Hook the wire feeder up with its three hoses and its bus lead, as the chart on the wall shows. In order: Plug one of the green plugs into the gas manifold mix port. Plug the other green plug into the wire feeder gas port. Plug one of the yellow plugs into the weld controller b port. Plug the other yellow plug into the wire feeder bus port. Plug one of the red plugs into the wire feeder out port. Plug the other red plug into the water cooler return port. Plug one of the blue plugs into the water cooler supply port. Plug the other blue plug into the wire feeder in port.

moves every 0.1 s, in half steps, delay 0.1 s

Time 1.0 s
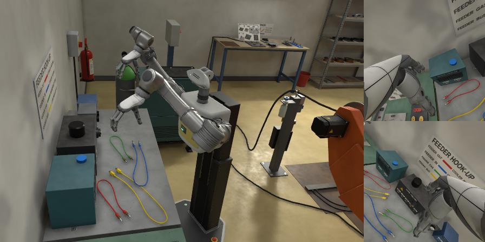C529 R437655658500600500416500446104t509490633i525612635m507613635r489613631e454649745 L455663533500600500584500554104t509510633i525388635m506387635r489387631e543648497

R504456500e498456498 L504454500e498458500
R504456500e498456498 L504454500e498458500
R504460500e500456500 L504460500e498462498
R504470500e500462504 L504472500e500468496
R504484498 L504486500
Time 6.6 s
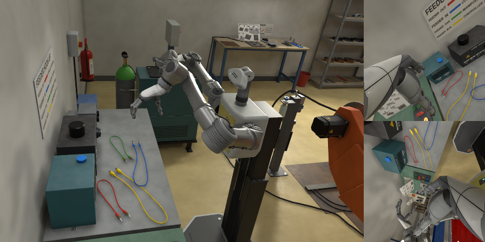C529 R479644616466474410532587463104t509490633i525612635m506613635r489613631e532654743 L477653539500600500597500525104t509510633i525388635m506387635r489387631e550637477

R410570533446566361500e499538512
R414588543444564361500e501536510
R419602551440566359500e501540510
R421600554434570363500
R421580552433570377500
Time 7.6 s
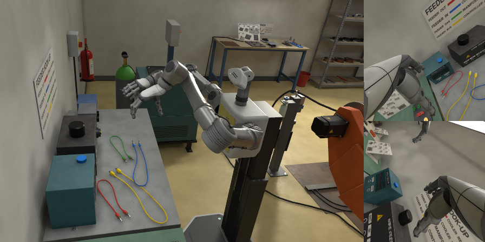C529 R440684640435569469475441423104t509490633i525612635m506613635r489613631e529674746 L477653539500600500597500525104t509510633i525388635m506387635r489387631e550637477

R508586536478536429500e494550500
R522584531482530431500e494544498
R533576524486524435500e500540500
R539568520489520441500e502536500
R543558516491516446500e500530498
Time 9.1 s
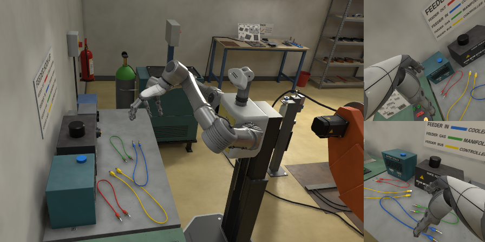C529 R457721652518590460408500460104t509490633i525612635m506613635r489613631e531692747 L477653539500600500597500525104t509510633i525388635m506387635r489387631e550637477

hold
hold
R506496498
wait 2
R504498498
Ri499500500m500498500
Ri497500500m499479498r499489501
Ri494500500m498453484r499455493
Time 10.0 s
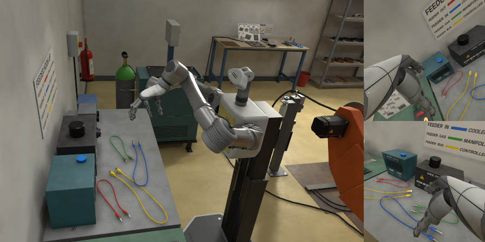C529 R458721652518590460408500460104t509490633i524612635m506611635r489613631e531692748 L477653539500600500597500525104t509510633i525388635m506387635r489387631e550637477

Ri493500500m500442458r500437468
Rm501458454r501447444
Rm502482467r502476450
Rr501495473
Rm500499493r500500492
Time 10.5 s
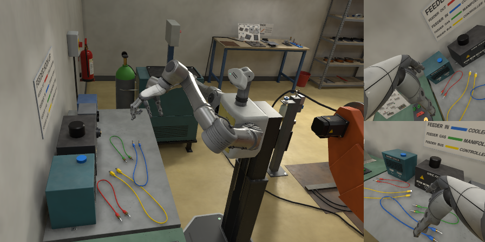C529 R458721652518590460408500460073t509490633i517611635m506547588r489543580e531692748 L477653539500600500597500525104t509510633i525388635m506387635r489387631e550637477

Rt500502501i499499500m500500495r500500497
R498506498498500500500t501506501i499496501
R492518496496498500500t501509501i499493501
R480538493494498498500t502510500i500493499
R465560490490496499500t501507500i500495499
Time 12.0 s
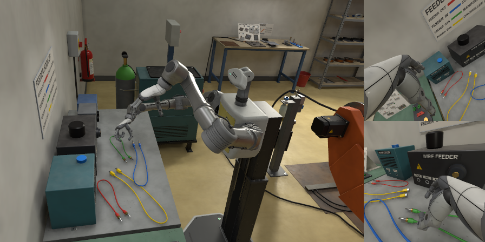C529 R431765644529575441412496452025t515521623i517577623m507547580r489543571e518728726 L477653539500600500597500525104t509510633i525388635m506387635r489387631e550637477

R488524497498500500500t500504500i500497500
Rt500503500
Rt499499500i500496499
Rt500505498i502490497m500500497r500500498
R502498498t500502500i500500501m500501500r500500501
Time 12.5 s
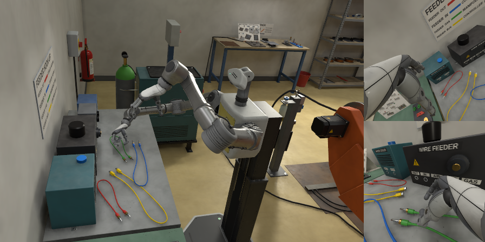C529 R427772643530573439413495451016t516526622i518571623m507547580r489543571e515732721 L477653539500600500597500525104t509510633i525388635m506387635r489387631e550637477

R510508499t500505500i500498500m500501500r500500499
R526522499500498500500t500500501i499505501m500500502r500500501
R542540500500496500500i499503500m500500501
R554550501500494502500
R550554497
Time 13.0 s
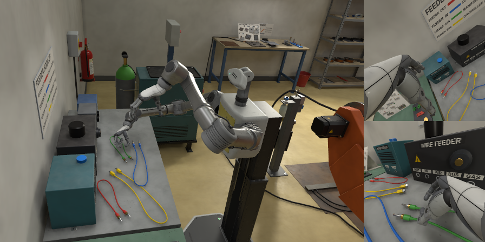C529 R433778643531573439414495450013t516530622i518572623m507547580r489543571e520736723 L477653539500600500597500525104t509510633i525388635m506387635r489387631e550637477

R538548490500498500500
R524536491
R516526495
R520514505
R529504514
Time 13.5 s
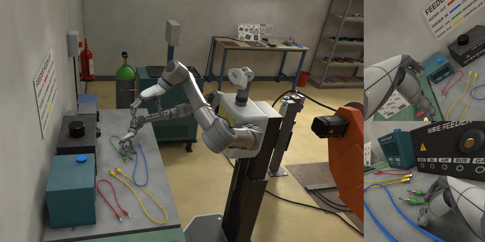C529 R439788642531573440414495449014t516529622i518572623m507547580r489543571e524740722 L477653539500600500597500525104t509510633i525388635m506387635r489387631e550637477

R535500520
R535498520
R523486511t500498501
R504470500
R481466489
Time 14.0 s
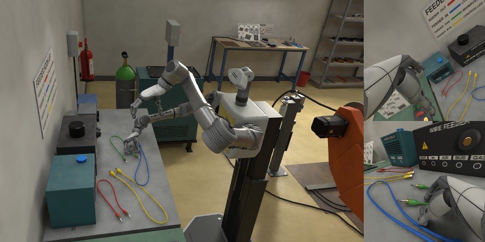C529 R446788646531574440414494449014t516530622i518572623m507547580r489544571e530739728 L477653539500600500597500525104t509510633i525388635m506387635r489387631e550637477

R459472480
R444478473
R438484469
R442486473
R455488478
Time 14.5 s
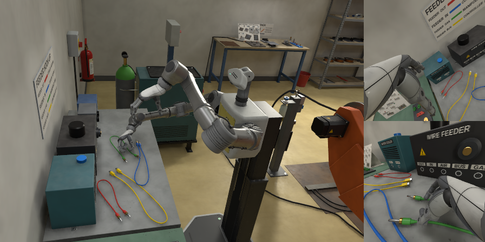C529 R435782641532573440414495449015t516529622i518572623m507547580r489544571e520737721 L477653539500600500597500525104t509510633i525388635m506387635r489387631e550637477

R471490488500500502500
hold
R500496498
hold
hold
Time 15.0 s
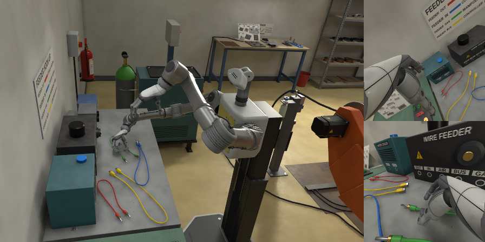C529 R428780638532573440415494448015t516529622i518572623m507547580r489544571e515737716 L477653539500600500597500525104t509510633i525388635m506387635r489387631e550637477

R509504487e498498496
R520510469
R528520458
R528530458
R520530471
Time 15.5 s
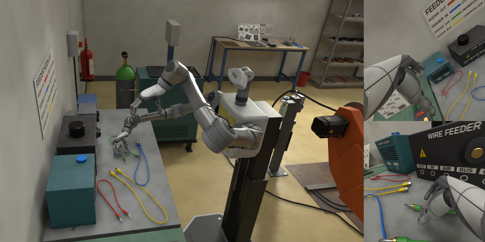C529 R431783633532573440415494448015t516529622i518572623m507547580r489544571e515738715 L477653539500600500597500525104t509510633i525388635m506387635r489387631e550637477

R513524483
R506514494
R504506498
hold
Rt500502500i500498500
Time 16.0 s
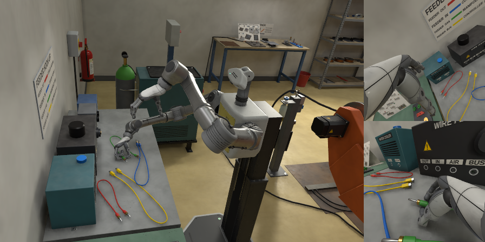C529 R434788629532573440415494448015t516529622i518572623m507547580r489544571e517741713 L477653539500600500597500525104t509510633i525388635m506387635r489387631e550637477

Rt501505500i501496500
Ri501496500
Rt501505500i501495500
Rt501505500i500496500
Rt501505500i500496500
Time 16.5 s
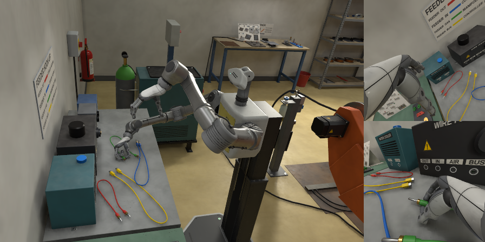C529 R434788629532573440415494448007t517534622i519568623m507547580r489544571e517741713 L477653539500600500597500525104t509510633i525388635m506387635r489387631e550637477

Rt501505500i500495500
Rt501505498i501495498
Rt502515494i503485493m500500497r500500497
Rt503524489i505477486
R502492500t503525489i505476486m500500496r500500497
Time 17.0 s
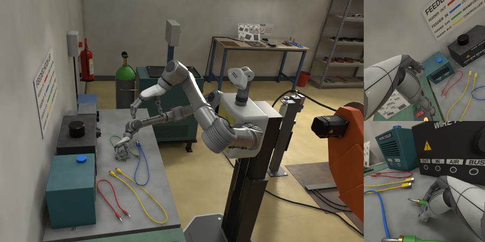C529 R434788629532573440415494448002t518538622i519565624m507547579r489544571e517741713 L477653539500600500597500525104t509510633i525388635m506387635r489387631e550637477

R502474500t503525489m500500497r500500497
R502454500t503524489m500500497r500500497
R502442500t503524489m500500497r500500497
R502446500t503524489m500500497r500501497
R502466498t503524489m500500497r500501497
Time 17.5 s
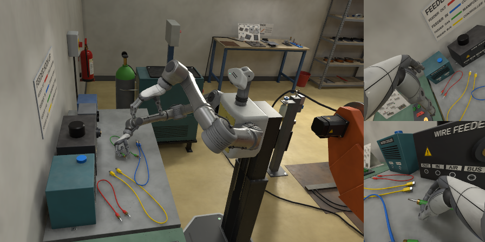C529 R434780629531573440415494448000t518539622i519564623m507547573r489544565e516738717 L477653539500600500597500525104t509510633i525388635m506387635r489387631e550637477

Rt503524489m500500497r500501497
R502496498500500498500t503524489m500500497
R502498500t503524489m500501497r500501498
Rt503524489
Rt503524489r500502499
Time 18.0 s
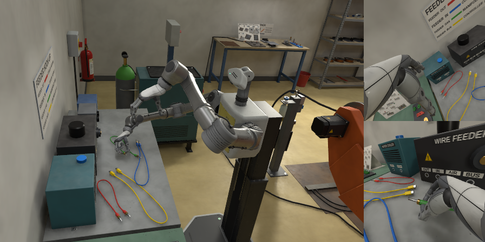C529 R434777629532573440414495448001t518539622i519564623m507548569r489545561e516737717 L477653539500600500597500525104t509510633i525388635m506387635r489387631e550637477

Rt503524489
Rt503524489
Rt503524489
R502490502500502500500t503524489
R500478506500504502500t503524489
R497456514502508502500t503524489
R495436522502514500500t503524489
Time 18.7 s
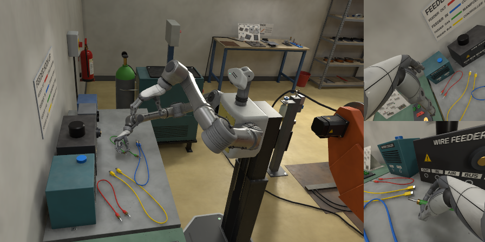C529 R434775630531573439414495450001t518539622i519564623m507548568r489547560e516736718 L477653539500600500597500525104t509510633i525388635m506387635r489387631e550637477

R492416531502518500500t503524489
R490402537502522502500t503524489
R488390541504524502500t503524489
R490390541504524500500t503524489
R488392539502524500500t503524489
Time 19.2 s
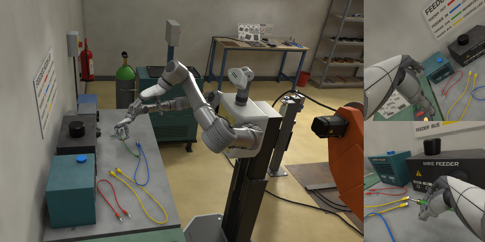C529 R430754638520575437407495465001t518539622i519564623m507548568r489547560e518726728 L477653539500600500597500525104t509510633i525388635m506387635r489387631e550637477

R488398541502526500500t503524489
R486414545504528500500t503524489
R485432551504530500500t503524489
R483456555506534500500t503524489
R481476559506538500500t503524489
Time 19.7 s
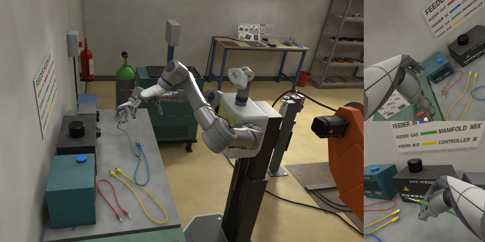C529 R426731650505577436401496488001t518539622i519564623m507548568r489547560e520715735 L477653539500600500597500525104t509510633i525388635m506387635r489387631e550637477

R479490563506540500500t503524489
R479496563506540500500t503524489
R479498563506540500500t503524489
R479500563506540498500t503524489
R477500563506540498500t503524489
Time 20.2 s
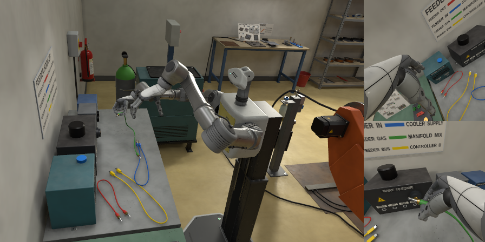C529 R419728666484580442403497522001t518539622i519564623m507548568r489547560e524714738 L477653539500600500597500525104t509510633i525388635m506387635r489387631e550637477

R477500563506540498500t503524489
R477500563506542496500t503524489e487502491
R477498563506542496500t503524489e483498489
R477500563506542496500t503524489e479500485
R477508561506540496500t503524489e477506481
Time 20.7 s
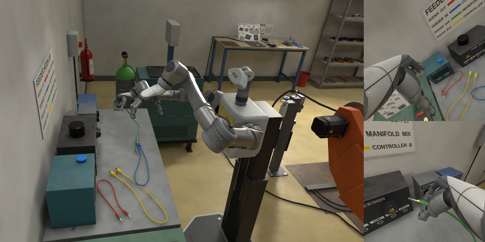C529 R412728684467582453417498555001t518539622i519564623m507548568r489547560e523715737 L477653539500600500597500525104t509510633i525388635m506387635r489387631e550637477

R477522561506540496500t503524489e477514479
R477540559506540496500t503524489e477520475
R477562557504540494500t503524489
R477580555504538494500t503524489
R481594553504534496500t503524489
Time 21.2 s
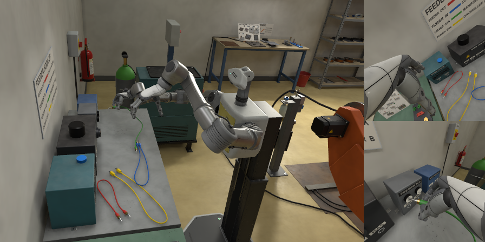C529 R405736700457585469441499581001t518539622i519564623m507548568r489547560e519718733 L477653539500600500597500525104t509510633i525388635m506387635r489387631e550637477

R483600549504534496500t503524489
R481602547504532496500t503524489e480540457
R480602543502530496500t503524489e475536453
R478594537502526496500t503524489e471532450
R475586525502522496500t503524489e467528444
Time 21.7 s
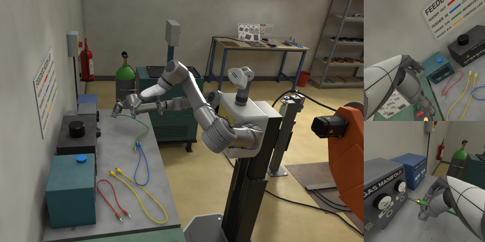C529 R398760714454587483466500594001t518539622i519564623m507548568r489547560e516728724 L477653539500600500597500525104t509510633i525388635m506387635r489387631e550637477

R473570514502516498500t503524489
R474550501502508500500t503524489
R480532495t503524489
R488516495t503524489
R494506494t503524489
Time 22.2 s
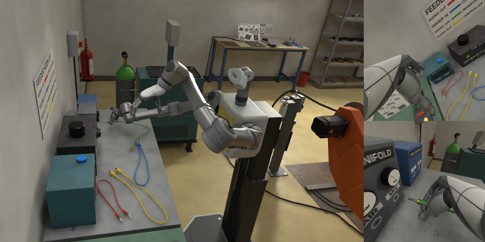C529 R391777719454588489478500598001t518539622i519564623m507548568r489547560e509733713 L477653539500600500597500525104t509510633i525388635m506387635r489387631e550637477

Rt503524489
Rt503524489
Rt503524489
Rt503524489
Rt503524489
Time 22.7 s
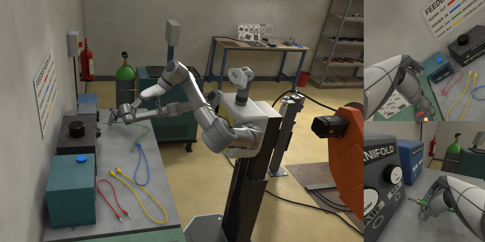C529 R390778718454588489478500597001t518539622i519564623m507548568r489547560e508733712 L477653539500600500597500525104t509510633i525388635m506387635r489387631e550637477

Rt503524489
Rt503524489
Rt503524489
R496498496t503524489
R486500493t503524489
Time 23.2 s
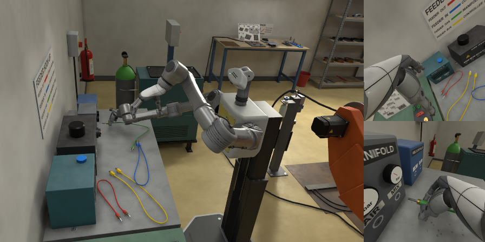C529 R390778718454588489478500597001t518539622i519564623m507548568r489547560e508733712 L477653539500600500597500525104t509510633i525388635m506387635r489387631e550637477

R475500489500498502500t503524489
R473500489t503524489
R480500493t503524489
R486496493500500502500t503524489
R492496494t503524489
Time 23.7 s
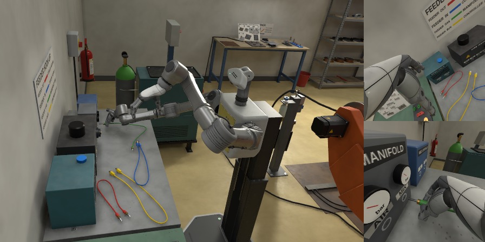C529 R384779716453588489477500597001t518539622i519564623m507548568r489547560e503732706 L477653539500600500597500525104t509510633i525388635m506387635r489387631e550637477

R490494497t503524489
R490496497t503524489
R490496497t503524489
R494496494t503524489
Rt503524489
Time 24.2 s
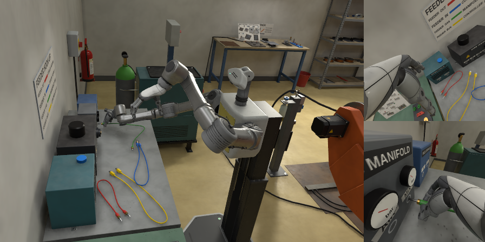C529 R381779716453587489477500597001t518539622i519564623m507548568r489547560e500731703 L477653539500600500597500525104t509510633i525388635m506387635r489387631e550637477

R502498498t503524489
Rt503524489
Rt503524489
Rt503524489
R498498498t503524489
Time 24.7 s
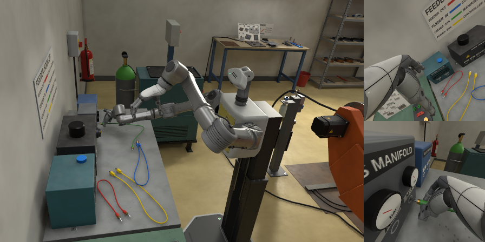C529 R380779715452587489477500597001t518539622i519564623m507548568r489547560e500731702 L477653539500600500597500525104t509510633i525388635m506387635r489387631e550637477

R490498497t503524489
R484496495t503524489
R479496491t503524490i505477487
R475498491t503524490
R475498491t503524490
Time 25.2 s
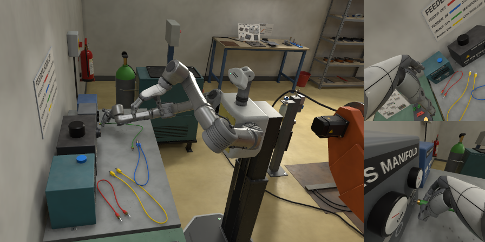C529 R377779715453587489477500597001t518539621i519564623m507548568r489547560e496729697 L477653539500600500597500525104t509510633i525388635m506387635r489387631e550637477

R473498491t503525489
R477498491t503525489
R486498493t503525489
Rt503525490
Rt503525490
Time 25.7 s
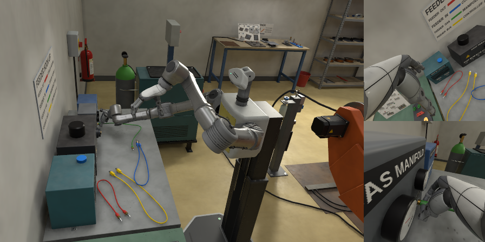C529 R374779714453587489477499597001t518538621i519563623m507548568r489547560e493727692 L478653539500600500597500525104t509510633i525388635m506387635r489387631e550637477

Rt503525490
Rt503525490
Rt503525490
Rt503525490
R492498494t503525490
R498498496500500500500t503525490
R502498498t503525490
R504498500t503524490i505478488
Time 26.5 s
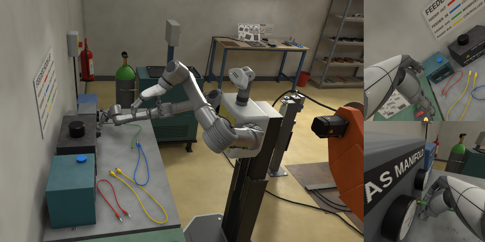C529 R374779714452587489477499597001t518539621i519564623m507548568r489547560e493727692 L477653539500600500597500525104t509510633i525388635m506387635r489387631e550637477

Rt501512496i502489495
Rt500500499i500499500
R502498498t500499500i500501500
hold
Rt500500499
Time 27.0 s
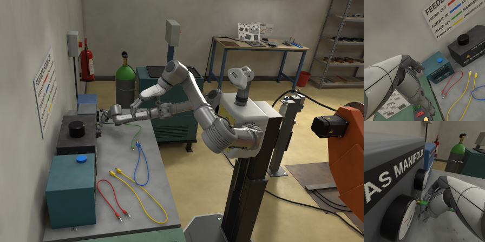C529 R375779714452587489477499597004t517536622i518565623m507548568r489547560e494727694 L477653539500600500597500525104t509510633i525388635m506387635r489387631e550637477

Rt500499500i500501500
Rt500498500i500503500
Rt500498500
Rt500498500
Rt500499500m500500502r500499502
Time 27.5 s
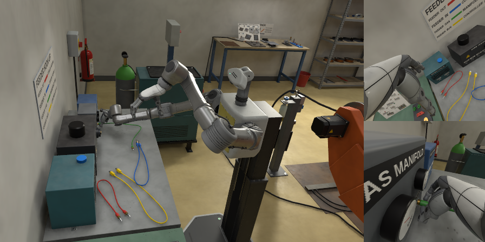C529 R374779714453587489477499597008t517534621i518568623m507548568r489547560e494727694 L477653539500600500597500525104t509510633i525388635m506387635r489387631e550637477

R506492500t499496501i499503500m500499506r500498505
R510484499i499504500m500500506r500499506
R520470503m500500507r500499506
R532454504t500498500m500500506r500499505e523500547
R544448504500494500500m500499505r500498504e536500566
R556448501500488502500r500499503e548504575
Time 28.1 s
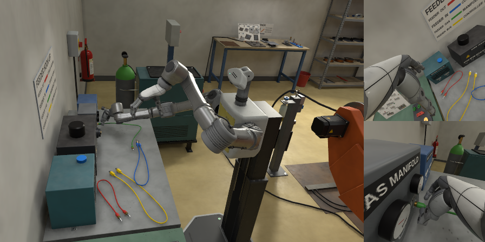C529 R378774715452587490477499597014t516530622i518572623m507548577r489545568e498728700 L477653539500600500597500525104t509510633i525388635m506387635r489387631e550637477

R562460493500478502500e558508577
R561472483498470504500m500500501e562508573
R559484475498464504500e564506567
R556492471498460504500e561502561
R550496469496460504500e557498553
